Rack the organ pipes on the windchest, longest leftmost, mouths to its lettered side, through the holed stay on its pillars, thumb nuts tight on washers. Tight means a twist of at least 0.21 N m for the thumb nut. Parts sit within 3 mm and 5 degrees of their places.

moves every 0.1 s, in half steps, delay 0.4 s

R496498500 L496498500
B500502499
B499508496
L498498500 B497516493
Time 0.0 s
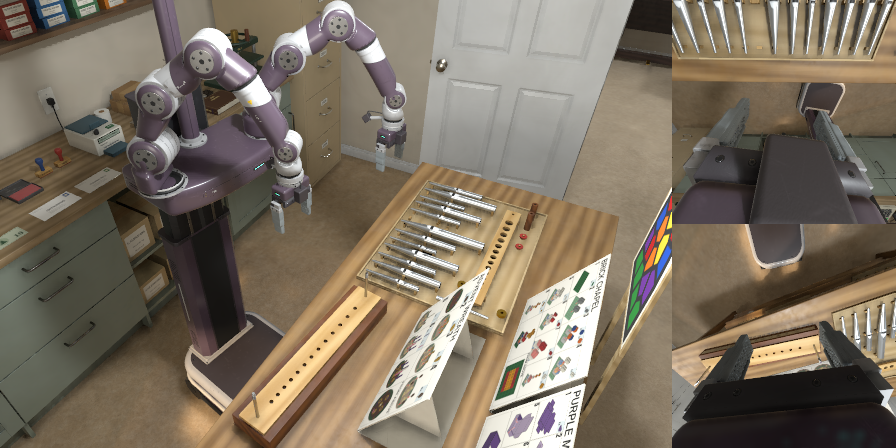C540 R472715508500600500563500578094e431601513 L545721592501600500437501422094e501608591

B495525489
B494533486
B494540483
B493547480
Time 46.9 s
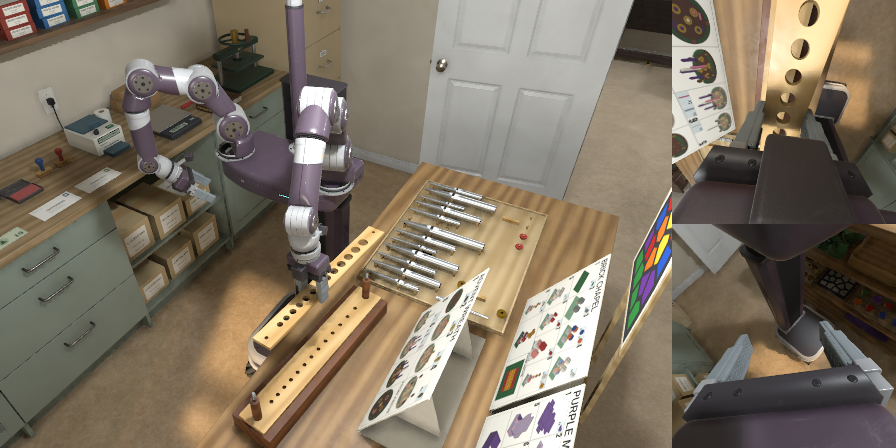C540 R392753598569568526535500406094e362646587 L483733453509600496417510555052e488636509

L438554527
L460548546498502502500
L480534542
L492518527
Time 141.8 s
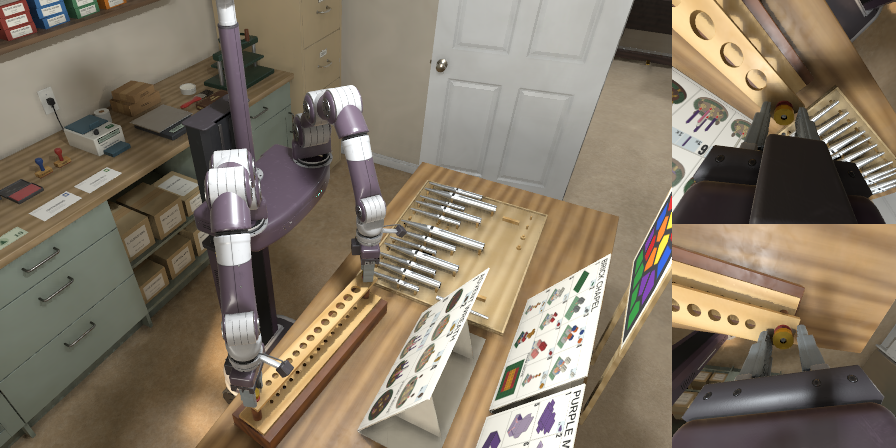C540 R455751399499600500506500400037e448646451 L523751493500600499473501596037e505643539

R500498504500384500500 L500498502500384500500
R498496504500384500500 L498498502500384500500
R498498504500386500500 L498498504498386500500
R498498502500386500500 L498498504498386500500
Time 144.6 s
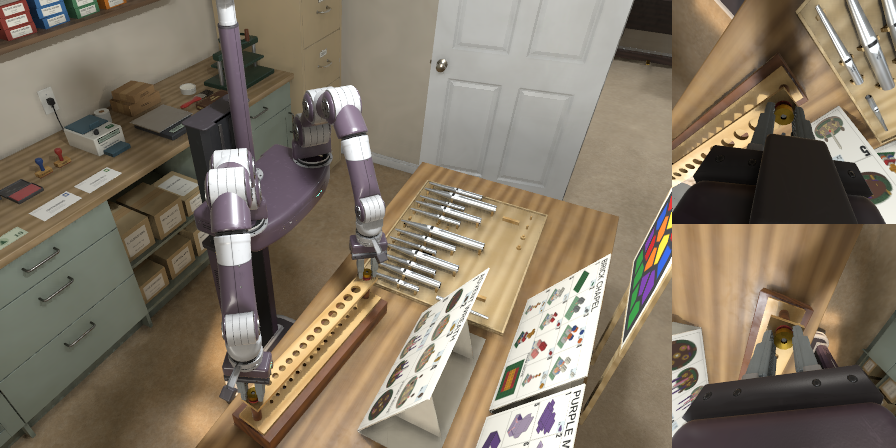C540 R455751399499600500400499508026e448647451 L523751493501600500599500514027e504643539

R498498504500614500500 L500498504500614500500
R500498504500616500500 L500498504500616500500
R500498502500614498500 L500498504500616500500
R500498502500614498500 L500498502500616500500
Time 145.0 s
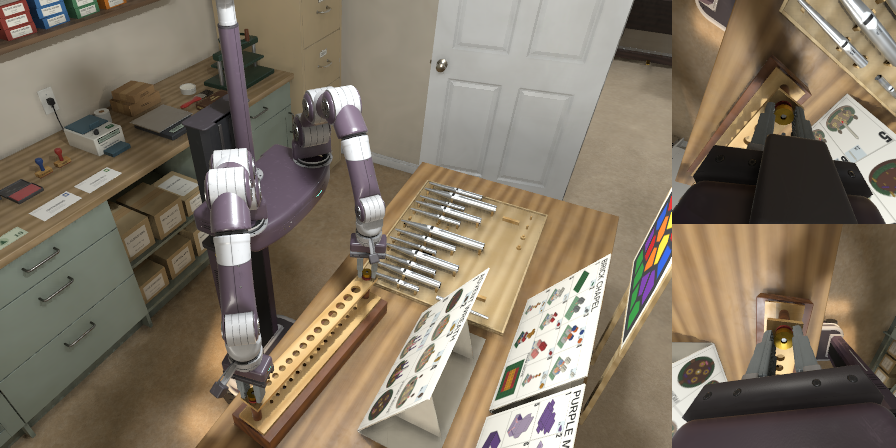C540 R455751399499600500413499549026e447647451 L523751493501600500596499472027e504643539

R500498502500616500500 L500498502500616500500
R500498502500616500500 L500498502500614500500
R500498502500616500500 L500498502500614500500
R500498502500616500500 L500498502500616500500
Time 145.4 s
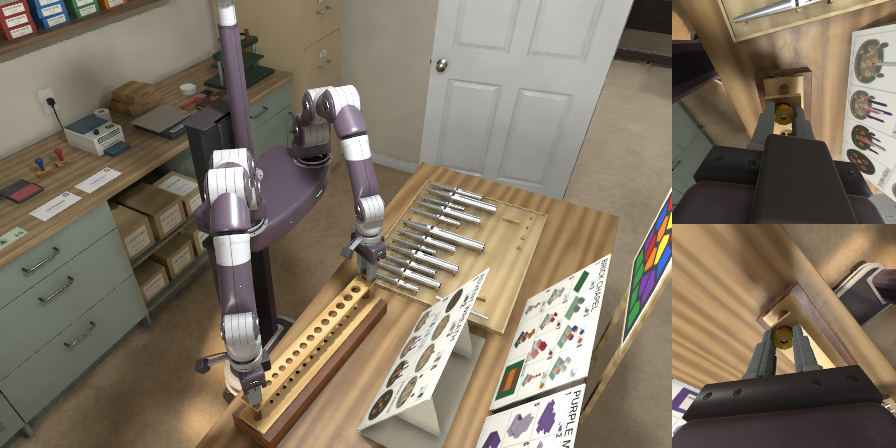C540 R455751400500600500477500597026e447647451 L523751493501600499544499410027e504643539

R500498502500614500500 L500498502500616500500
R498498502500614498500 L500498502500616500500
R498498502500616498500 L500498502500616500500
R498498502500616500500 L500498502500614500500
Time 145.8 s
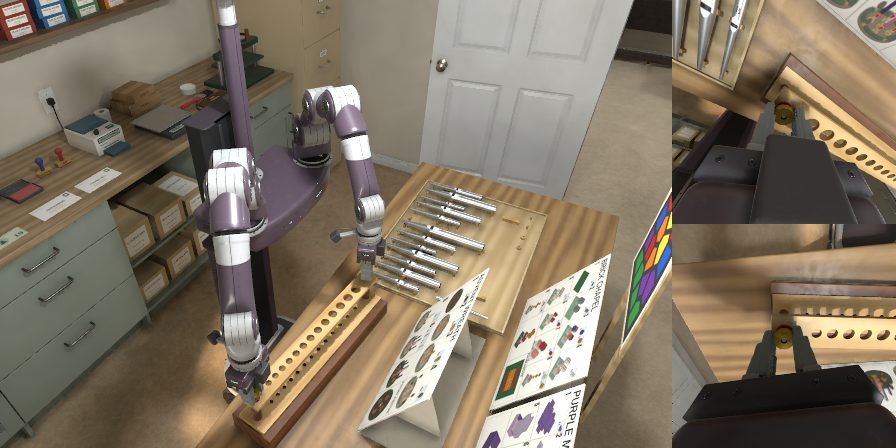C540 R455751400500600500557500582026e447647451 L523751494501600499463499407027e504643539

R498498502500614500500e500504498 L500498502500614498500e501496494
R498498502500616500500 L500498502500616500500
R498498502500616500500 L500498502500616500500
R498498502500616500500 L500498502500616500500
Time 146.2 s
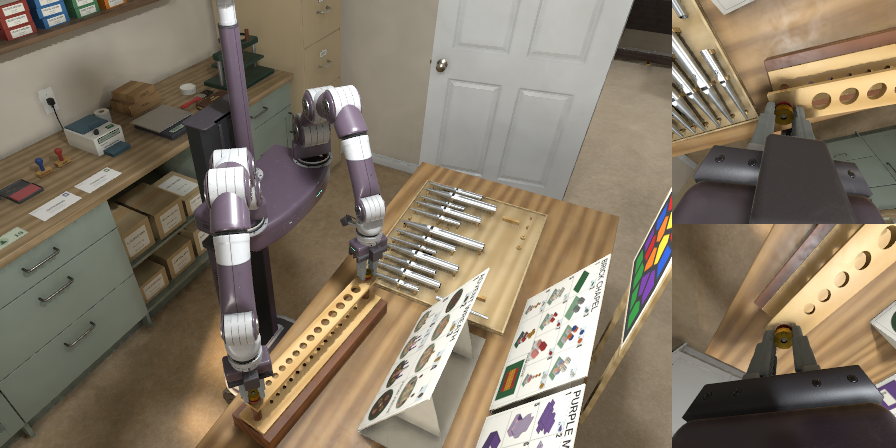C540 R455751400500600500597500523025e447647451 L523751494500600499410500456027e505643539

R498498502500614500500 L500498502500614500500
R498498502500614500500 L500498502498614500500
R498498502498614500500 L498498502498614500500
R498498502498616500500 L498498502500616500500
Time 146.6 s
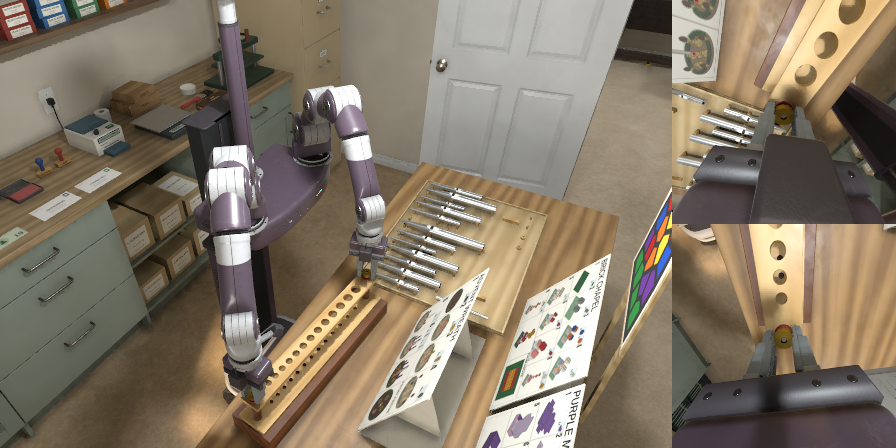C540 R455751400500600500576500435025e447647451 L523751494500600499411500546027e505643538

R498498502500616500500 L498498502500616498500
R498498502500616500500 L498498502498616500500
R498498502500614500500 L498498502500616500500
R498498502500614500500 L498498502500616500500
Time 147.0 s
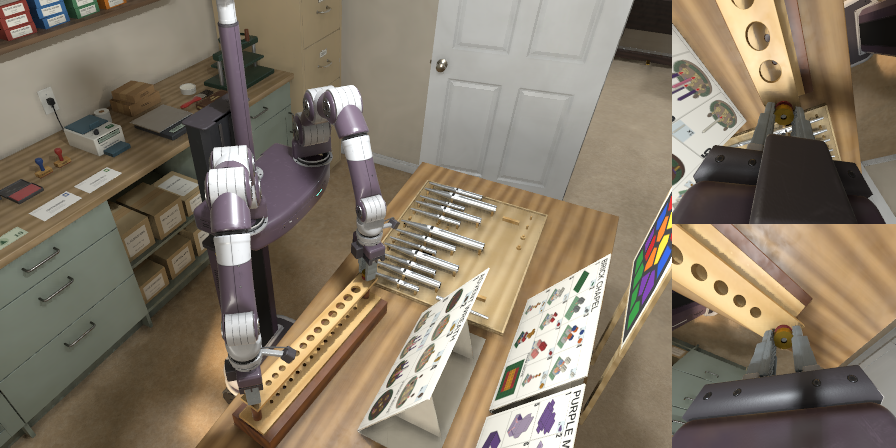C540 R455751400499600500514500401025e447647451 L523751494500600499464501593027e505643539

R498498502500608500500 L498498502498608500500
R498498502500570500500 L498498502498568500500
L498498502500526500500
R498498502500504500500
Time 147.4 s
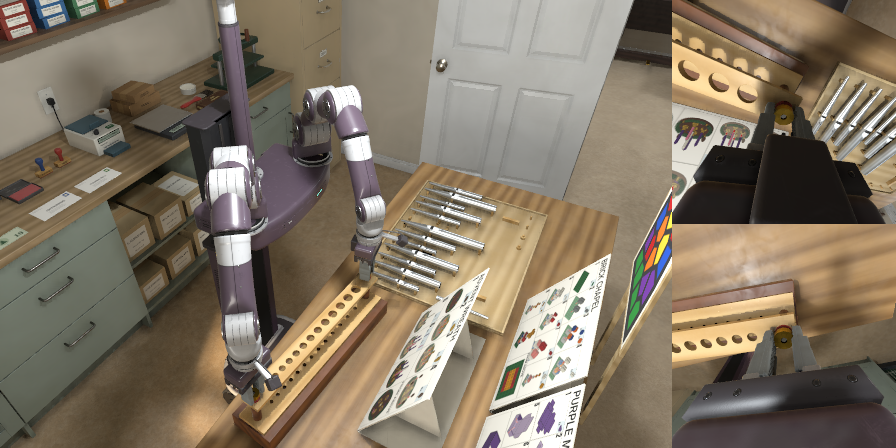C540 R455752400499600500429500430025e447647451 L523751493500600500555500584027e505643538

hold
R498498502500500500512 L498498502500500500510
hold
hold
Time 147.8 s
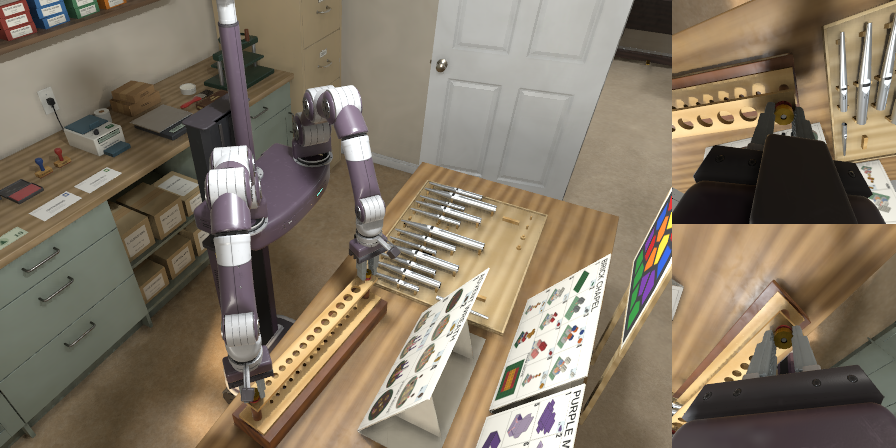C540 R455752400499600501406500465025e447647451 L523751493500600500584500555027e505643538

L500500504
R500496504498492500500 L500500504498492500500
R500496504498454500500 L500498504498454500500
R500498502500412500500 L500496504500412500500
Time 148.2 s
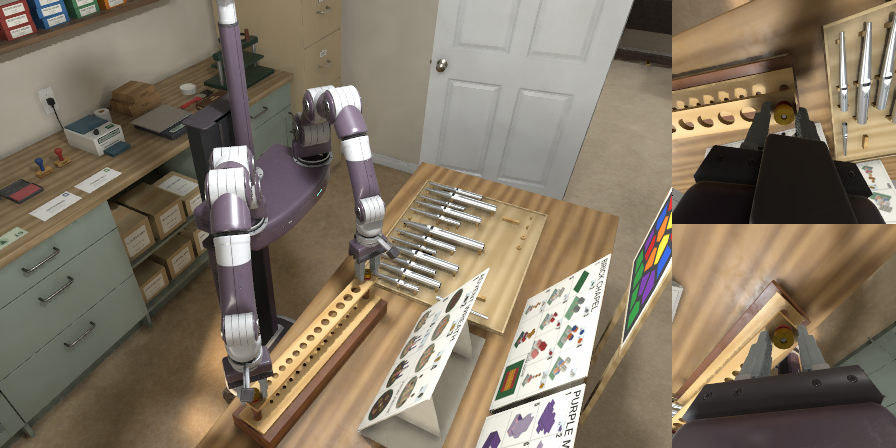C540 R455752399499600501406500465037e447647451 L523751493500600500584500555037e504643538

R498498502500390500500 L498498504500390500500
R498498502500386500500 L498500502500384500500
R498498504500384500500 L498498502500384500500
R500498504500384500500 L500498502500384500500
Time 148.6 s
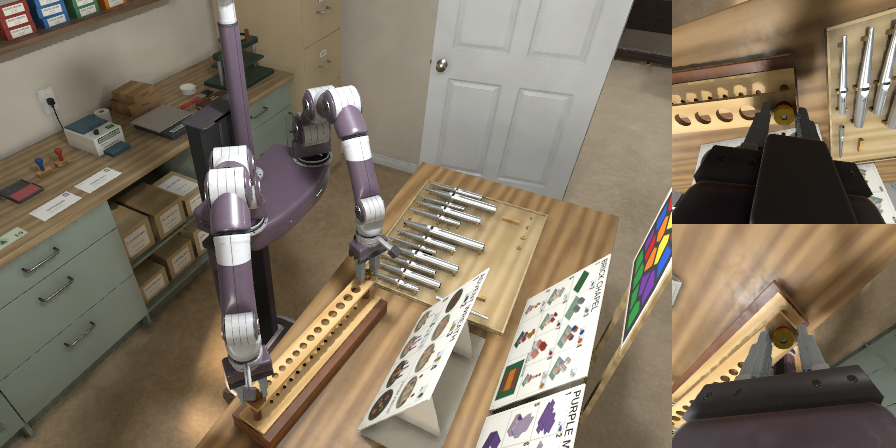C540 R455751400499600500412499453037e447647451 L523751493500600499576500565037e505643539

R500496502500384500500 L500498502500386500500
R500496502500386500500 L500498504500386500500
R498498502500384500500 L498498504500384500500
R498498504500386500500 L498498502500386500500
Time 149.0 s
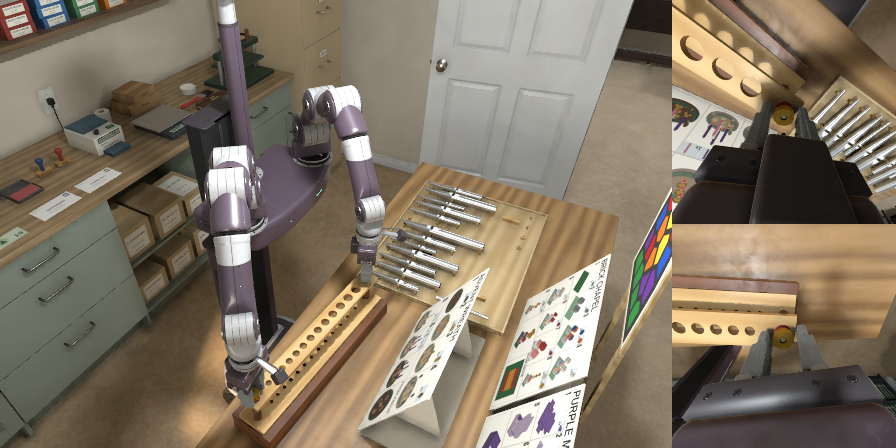C540 R455752399499600500484500401037e447647451 L523751493500600499494501600037e505643539

R498498504500386500500 L498498502500386500500
R500498502500386500500 L500498502500386500500
R500498502500384500500 L500498502500384500500
R500498502500384500500 L498498504500384500500
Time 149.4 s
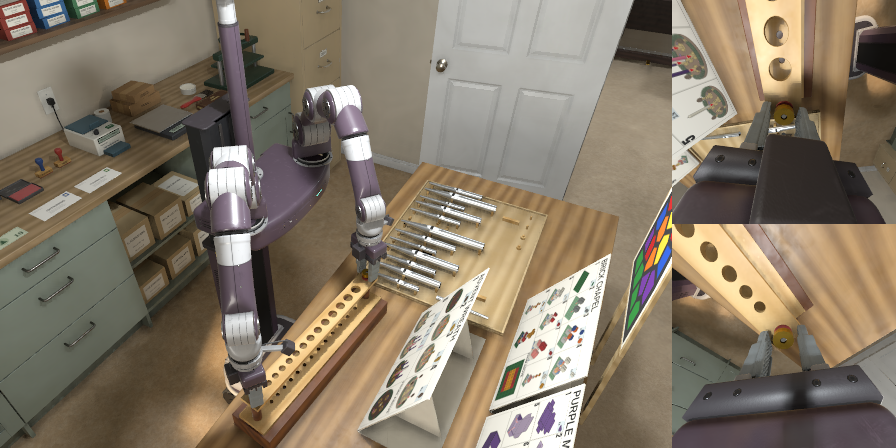C540 R455752399499600500554500416037e447647451 L523751494500600499429501570037e505643539

R498496504500386500500 L498498504500386500500
R498496504500386500500 L498498502500386500500
R498498504500384500500 L500498502500384500500
R498498502500386500500 L500498502500386500500
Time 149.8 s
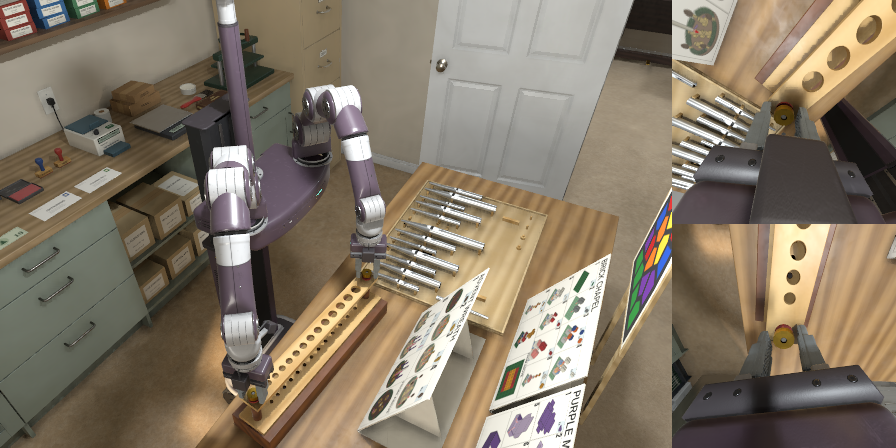C540 R455752399500600500599500483037e447647451 L523751493500600499400500495037e505643539

R500498502500386500500 L500498502500386500500
R500498502498384500500 L498500504500384500500
R498498504498384500500 L498500504500384498500
R498496504500384500500 L498498504500384498500
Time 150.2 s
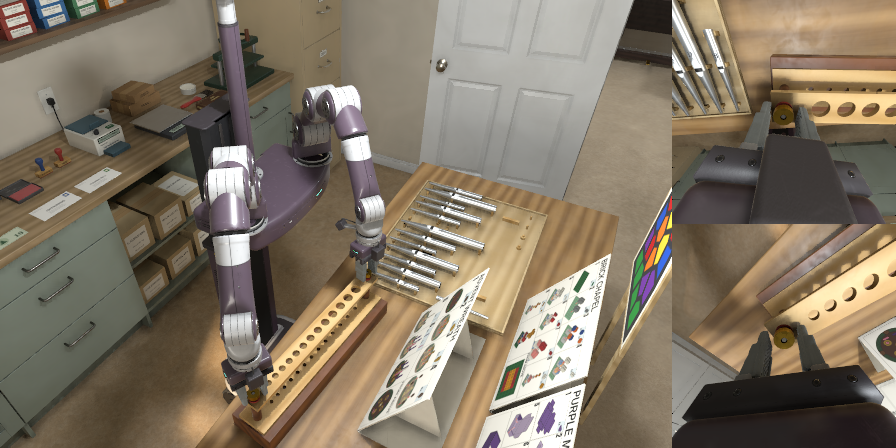C540 R455752400500600500579499562037e447647451 L523751493500600500437500422037e505643539

R498496504500386500500 L498496502498386500500
R500498502500386500500 L498498502498386500500
R500498502498386500500 L500500504500386500500
R498498502498386500500 L500500504500386500500
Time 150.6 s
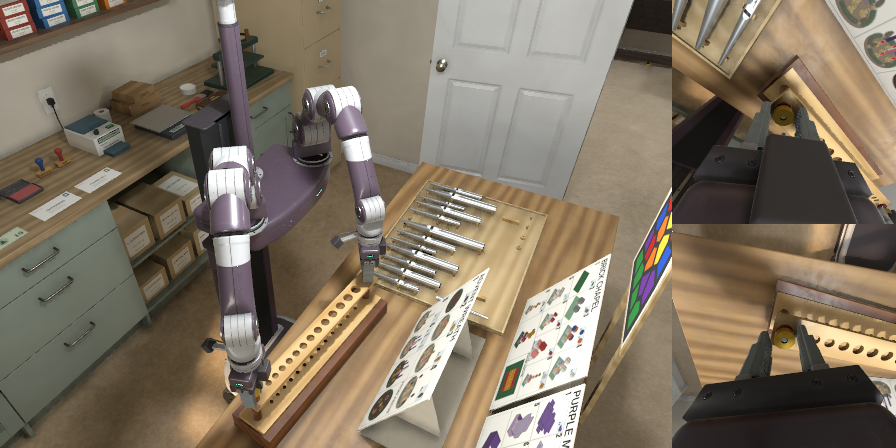C540 R455752400500600501496499600037e447647451 L523751493501600500525500403037e504644539

R498496504500386500500 L498498504500384500500
R498496504500392500500 L498498502500392498500
R498498502500432500500 L498498502500432498500
R498498502500474500500 L498498502500474500500
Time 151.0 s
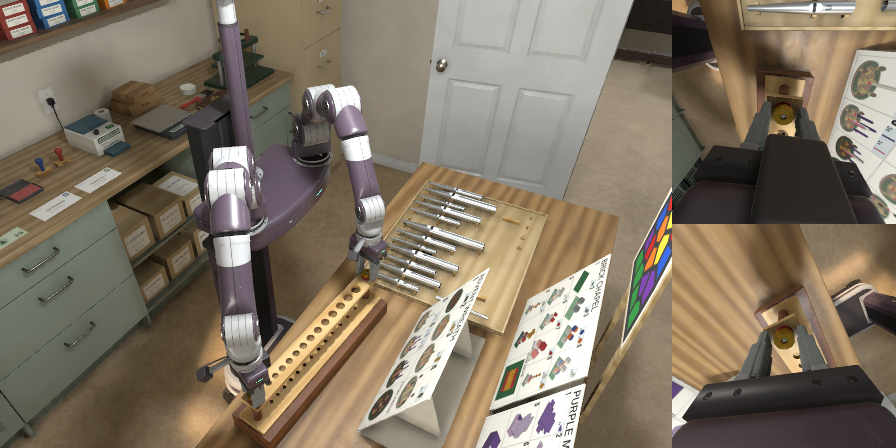C540 R455752399500600501424499565037e447647451 L523751493500600500588500453037e505644539

hold
R500496502500500500477 L500498504500500500477
hold
hold
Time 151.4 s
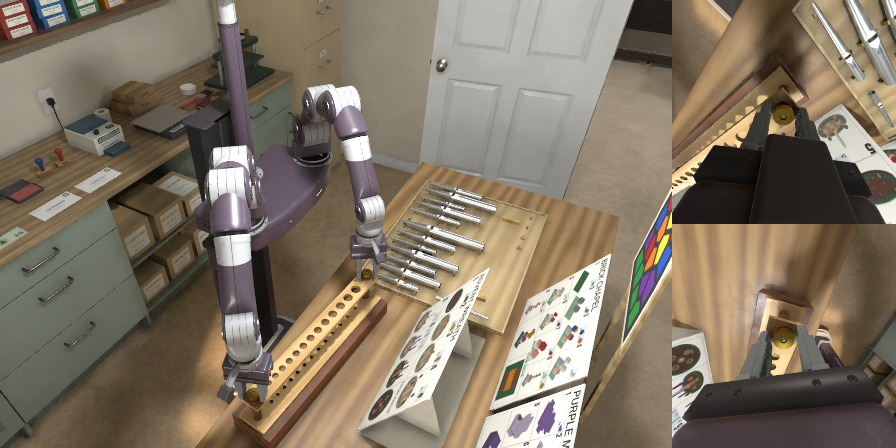C540 R455752400499600501400499509037e447647451 L523751493500600500599500513037e504644539

hold
R498498504498508500500 L500498502500508500500
R498498504498546500500 L500498502500548500500
R498498504500588500500 L500498502498588500500
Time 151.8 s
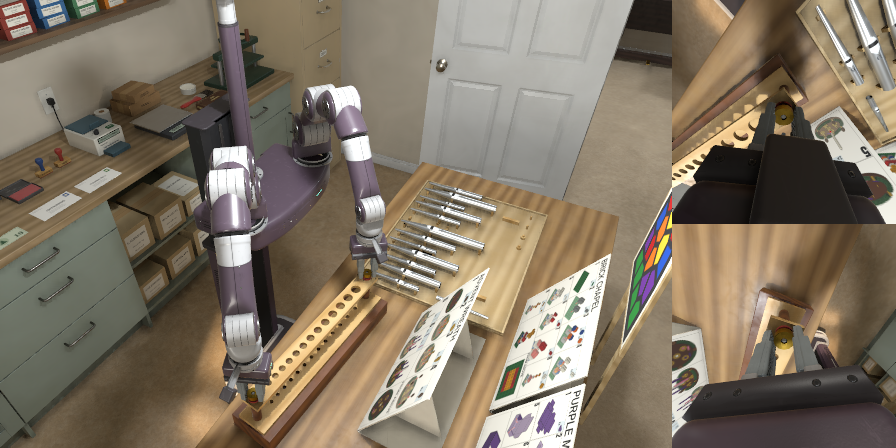C540 R455752399499600501400499508027e448647451 L523751494500600500599500514026e505644539

R498498504502610498500 L500498502500610500500
R500498504500616498500 L500498502500614500500
R500498504500616500500 L500498502500616500500
R500498502500616500500 L500498502500616500500
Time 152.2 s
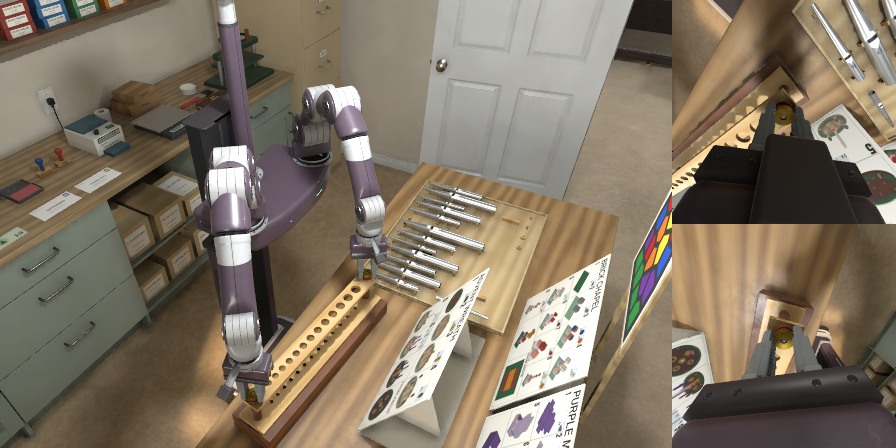C540 R455752399499600500402499521027e448647451 L523751494500600500600500501025e505644539

R500498502500614500500 L498498502500614500500
R500498502500614500500 L498498502500614500500
R500498502500614500500 L498498502500616502500
R500498502500616500500 L498498502500616502500
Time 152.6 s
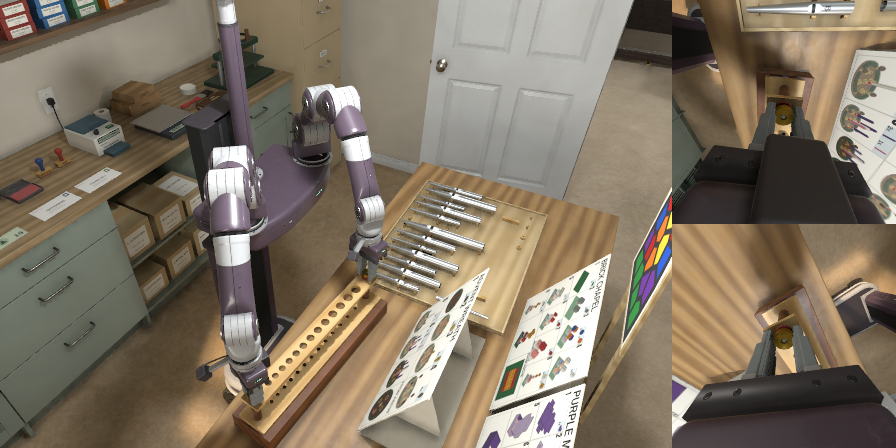C540 R455752400500600501458499591027e447647451 L523751494501600500561499421025e504644539

R500498502500616498500 L498498502500616500500
R500498502500614498500 L498498502500616500500
R500498500500616500500 L498498502500616500500
R500498500500616500500 L498498502500614500500
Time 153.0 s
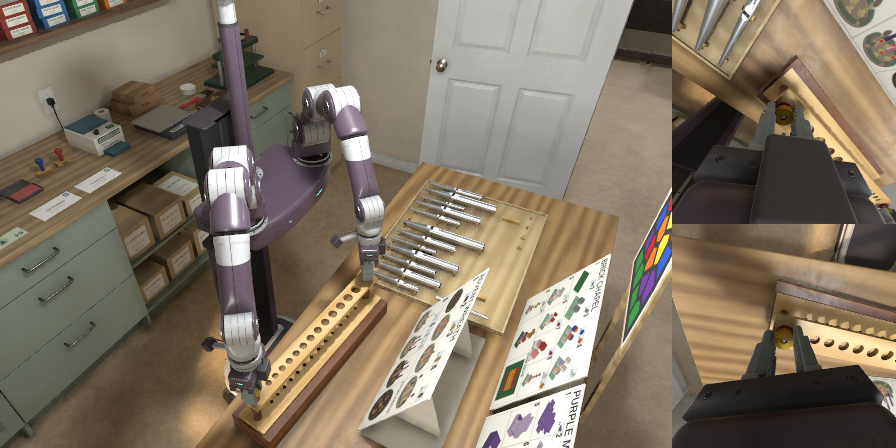C540 R455752400500600500538500592027e447647451 L523751493501600499483499402025e504644539

R500498500500616498500 L498498502500614500500
R500498500498616498500 L500498502500616500500
R500498500498616500500 L500498502500616500500
R498498500498614500500 L500498504500616500500
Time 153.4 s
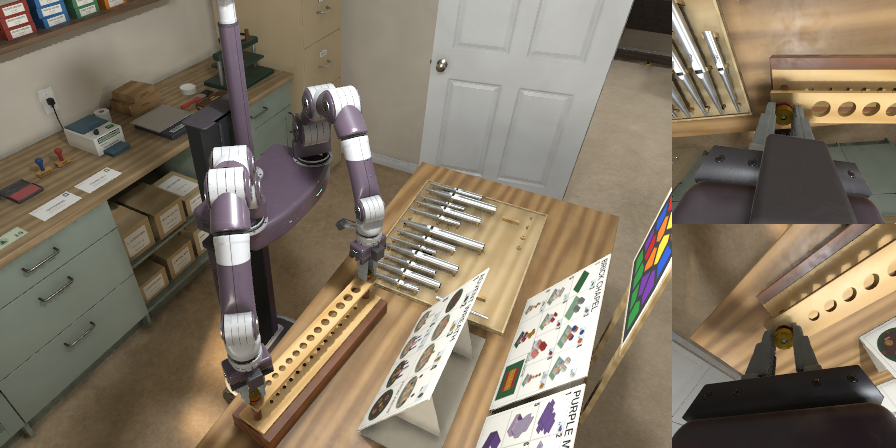C540 R455752400500600500594500533027e447647451 L523751493501600499415500447025e504644539

R498498500500614500500 L500498504500616500500
R498498500500614500500 L500498504500614500500
R498498500498616500500 L500498502500614500500
R498498500498616500500 L500498502500614500500
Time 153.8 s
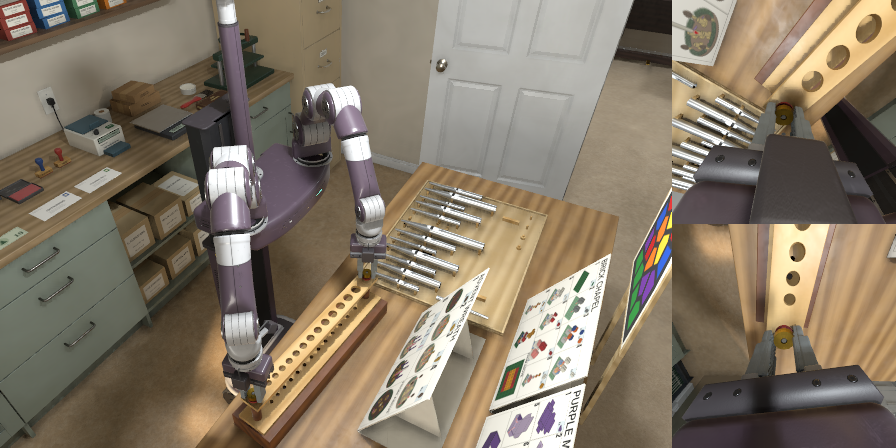C540 R455752400500600500588500452027e447647451 L523751493500600499404501527025e504644539

R498498502498616500500 L500498502500616500500
R498498502498616500500 L500498502500616500500
R498498502498616500500 L500498502500616500500
R498498502500614500500 L500498502500614500500
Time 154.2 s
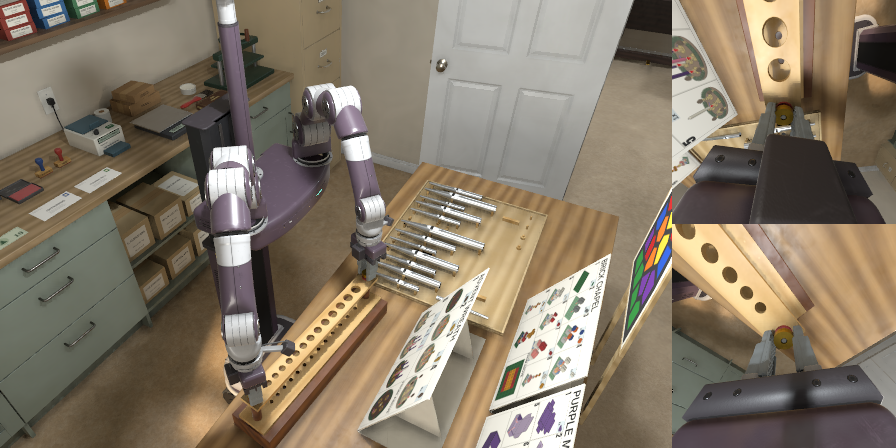C540 R455752400499600500524500403027e447647451 L523751493500600499455501589025e505644539

R498498502500614500500 L500498502500616500500
R498498502500608500500 L500498502500608500500
R498498502500570500500 L500498502500568500500
L500498502500526500500
